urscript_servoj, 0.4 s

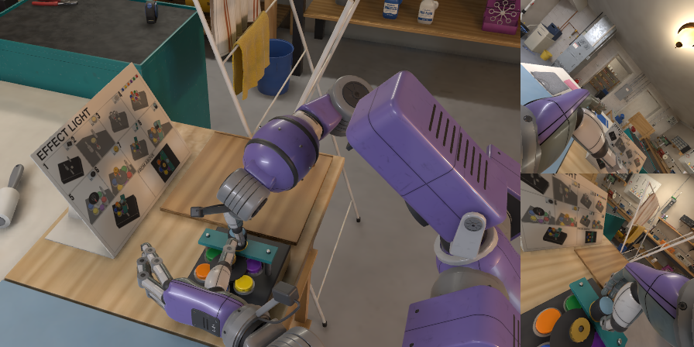R joints 152 6 -108 85 96 -108 136, 528 -23 157, 0 -1 -100, 40 -91 0, 36, tips 7 21 124, 25 70 125, 6 74 126, -10 43 56. L joints 80 48 19 126 72 -81 97, 482 253 404, 47 -88 -8, -88 -47 -4, 96, tips 15 12 123, 21 -106 124, 4 -106 125, -13 -107 122. Torso joints 327. Base. Camera 210 722 986, 26 -72 -64, -94 -33 -1
servoj([2.6614, 0.1013, -1.8765, 1.4854, 1.6737, -1.8865, 2.3769]) # right
rq_move(159) # right
set_thumb([0.007, 0.021, 0.124]) # right
set_index([0.025, 0.070, 0.125]) # right
set_middle([0.006, 0.074, 0.126]) # right
set_ring([-0.010, 0.043, 0.056]) # right
servoj([1.3908, 0.8313, 0.3291, 2.2000, 1.2580, -1.4142, 1.6911]) # left
rq_move(0) # left
set_thumb([0.015, 0.012, 0.123]) # left
set_index([0.021, -0.106, 0.124]) # left
set_middle([0.004, -0.106, 0.125]) # left
set_ring([-0.013, -0.107, 0.122]) # left
set_torso([0.327])
set_base([0.000, 0.000, 0.0000])

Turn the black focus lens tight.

servoj([2.7573, 0.2423, -1.8366, 1.6274, 1.6537, -1.8210, 2.3062]) # right
rq_move(107) # right
set_thumb([0.014, 0.009, 0.124]) # right
set_index([0.024, 0.085, 0.125]) # right
set_middle([0.006, 0.085, 0.125]) # right
set_ring([-0.010, 0.041, 0.065]) # right
servoj([1.3933, 0.8318, 0.3264, 2.2004, 1.2570, -1.4142, 1.6929]) # left
